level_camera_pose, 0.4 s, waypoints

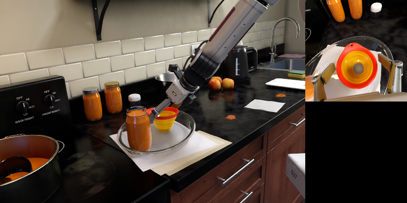R 9 341 927, -51 73 45, 65 -1 76, 136. Camera 409, -2 30 95, 100 7 0
R502585482449573545565499576136

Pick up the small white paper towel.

R507574480449573545566499575136
